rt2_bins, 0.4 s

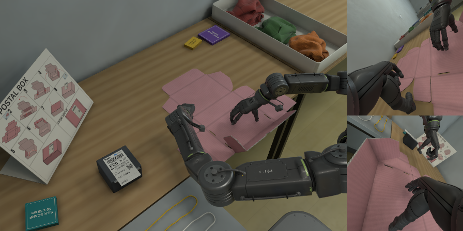R 496 9 31, 0 0 -100, 54 84 0, 81, tips 12 -11 103, 18 90 104, 3 89 105, -11 90 102, -24 88 86. L 610 210 83, 13 -19 -97, -57 79 -23, 25, tips 13 -14 90, 14 -66 91, 5 -36 62, -8 -33 56, -18 -33 50. Base. Camera -7 832 1076, 50 -44 -74, -65 -76 1

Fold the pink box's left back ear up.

0 116 128 113 129 127 99 0 128 128 128 128 128 128 128 128 128 128 128 128 128 128 128 150 127 79 133 132 128 178 128 128 128 128 128 128 128 128 128 128 128 128 128 128 128 128 128 128
